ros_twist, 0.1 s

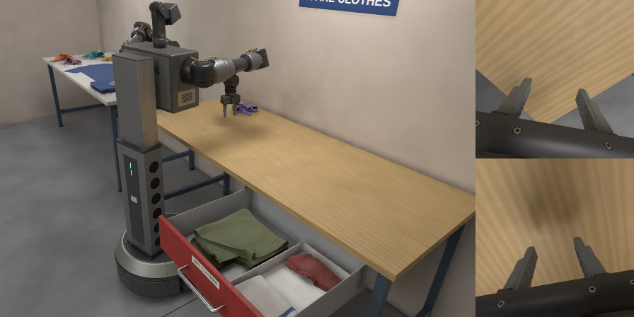R 499 -86 248, 0 0 -100, 92 -38 0, 55. L 382 281 317, 0 0 -100, -91 -42 0, 66. Base. Camera -1134 -1366 968, 72 53 -44, 61 -79 4

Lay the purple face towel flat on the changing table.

right_twist: {linear: {x: 0.000, y: 0.000, z: 0.000}, angular: {x: 0.00, y: 0.00, z: 0.00}}
right_gripper: {position: 0.055}
left_twist: {linear: {x: 0.003, y: 0.001, z: -0.001}, angular: {x: 0.00, y: 0.00, z: 0.00}}
left_gripper: {position: 0.066}
cmd_vel: {linear: {x: 0.150, y: 0.000}, angular: {z: 0.00}}
